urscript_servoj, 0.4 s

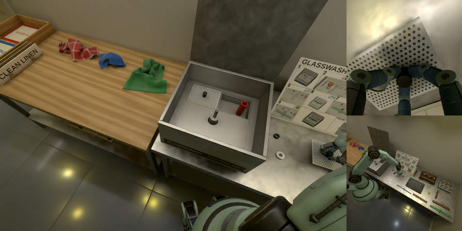R joints 67 45 100 13 31 -78, 178 -492 50, 1 -4 -100, 100 0 1, 10, tips 0 -13 144, 12 7 144, -11 7 144. Torso joints 280. Base. Head -8 58. Camera 40 199 736, 53 -7 -85, -14 -99 0
servoj([1.1715, 0.7769, 1.7372, 0.2305, 0.5488, -1.3643])
rq_move(236)
set_thumb([0.000, -0.013, 0.144])
set_index([0.012, 0.007, 0.144])
set_middle([-0.011, 0.007, 0.144])
set_torso([0.280])
set_base([0.000, 0.000, 0.0000])
set_head([-0.1402, 1.0121])

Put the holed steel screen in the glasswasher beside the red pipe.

servoj([1.0083, 0.5093, 1.9927, 0.0123, 0.3044, -0.9937])
rq_move(169)
set_thumb([0.000, 0.025, 0.111])
set_index([-0.030, -0.019, 0.094])
set_middle([0.031, -0.018, 0.092])
